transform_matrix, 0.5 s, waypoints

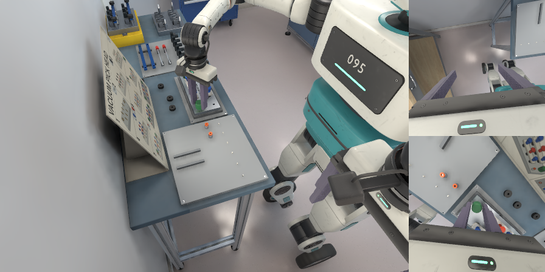R 418 -303 41, 0 0 -100, 57 -82 0, 36. L 340 275 249, 0 0 -100, 0 -100 0, 128. Base. Camera 568 323 653, -16 -60 -78, -95 30 -4
right matrix: 0.824 0.567 0.001 0.418 0.567 -0.824 0.003 -0.303 0.003 -0.002 -1.000 0.041; gripper: 0.036
left matrix: 1.000 0.000 0.001 0.340 0.000 -1.000 0.000 0.275 0.001 0.000 -1.000 0.249; gripper: 0.128
base: 0.000 0.000 0.000

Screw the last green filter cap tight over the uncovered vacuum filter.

right matrix: 0.833 0.554 0.002 0.418 0.554 -0.833 0.003 -0.303 0.003 -0.002 -1.000 0.041; gripper: 0.021
left matrix: 1.000 0.000 0.001 0.339 0.000 -1.000 0.000 0.275 0.001 0.000 -1.000 0.249
